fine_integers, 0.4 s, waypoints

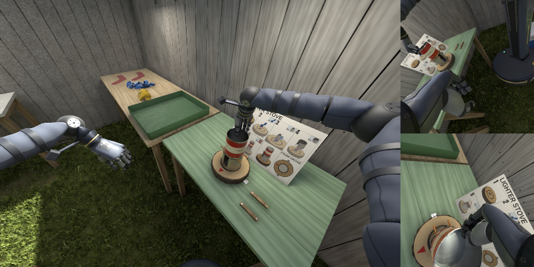R 616 -236 222, -24 7 -97, 90 -35 -25, 0, tips 15 38 124, 22 51 126, 4 51 125, -13 47 122, -28 49 110. L 490 298 178, 1 3 -100, 23 97 3, 23, tips 15 -28 124, 21 -66 125, 4 -66 125, -12 -67 122, -27 -69 110. Base. Camera 134 -8 651, 75 -7 -65, -9 -100 0
61556,-23557,22197,-24204,-16654,2326,0,1522,3791,12409,2157,5128,12565,411,5094,12509,-1253,4664,12191,-2775,4914,10964,48985,29774,17814,3582,31152,435,2339,1488,-2759,12404,2128,-6584,12513,430,-6611,12510,-1238,-6659,12150,-2740,-6919,10967,0,0,0

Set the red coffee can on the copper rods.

61544,-23544,21971,-24176,-16628,2392,1332,1503,2937,12327,2138,6389,12549,422,6250,12496,-1249,5505,12081,-2768,6055,10957,49030,29757,17799,3583,31157,436,2355,1485,-2770,12404,2126,-6591,12511,433,-6600,12510,-1236,-6666,12147,-2731,-6886,10935,0,0,1
